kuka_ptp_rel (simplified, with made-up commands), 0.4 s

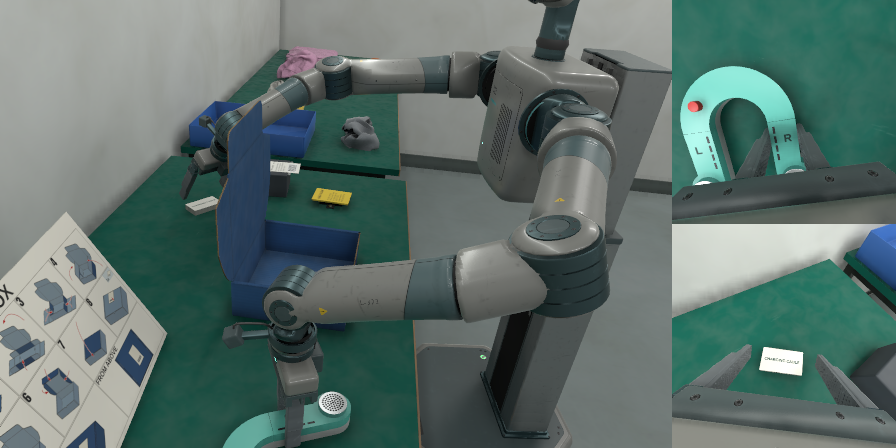R joints 84 14 -103 61 -123 79 -79, 840 -201 66, 39 -40 -83, -72 -70 0, 118. L joints 86 69 -107 89 89 -69 36, 559 555 18, 0 0 -100, 28 -96 0, 44. Torso joints 688. Base. Camera 549 1132 715, -6 -87 -48, -100 2 8

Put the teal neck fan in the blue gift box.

R: PTP_REL {A1 -0.13, A2 0.05, A3 -0.04, A4 0.04, A5 -0.10, A6 -0.13, A7 0.11}
L: PTP_REL {A1 6.56, A2 1.40, A3 1.07, A4 9.14, A5 -0.44, A6 -7.29, A7 -5.04}
L: GRIP(35.6)
SET_torso({t1 2.0})
